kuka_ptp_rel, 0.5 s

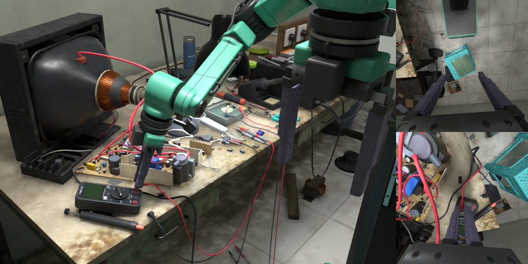R joints -37 54 6 107 35 -59 50, 333 -470 65, 22 -18 -96, 54 84 -4, 10. L joints 91 20 -82 107 94 -98 87, 415 -20 345, 0 0 -100, 0 100 0, 80. Torso joints 761. Camera 782 129 588, -65 -60 -47, -68 73 1

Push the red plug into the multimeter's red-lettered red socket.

R: PTP_REL {A1 2.80, A2 -0.33, A3 -2.99, A4 -3.13, A5 0.12, A6 1.35, A7 -0.66}
R: GRIP(0.0)
